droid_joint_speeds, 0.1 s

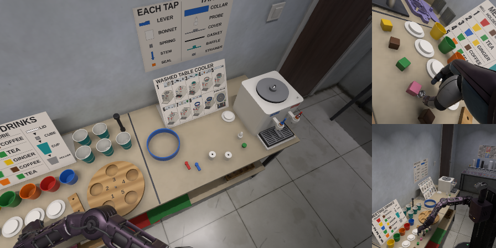R joints 91 14 -111 59 65 -58 75, 677 -78 47, 0 0 -100, 96 -28 0, 16, tips 13 19 104, 13 60 106, 5 36 62, -8 34 55, -18 32 50. Torso joints 553. Base. Camera 113 -238 988, 16 -51 -85, -94 -34 2

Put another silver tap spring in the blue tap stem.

[-0.15, -0.03, -0.01, -0.08, -0.12, 0.09, 0.06, 0.80, 0.000, 0.000, 0.000, 0.000, 0.000, 0.000, 0.000, 0.000, 0.000, 0.000, 0.000, 0.000, 0.000, 0.000, 0.000, 0.001, 0.000, 0.000, 0.00]
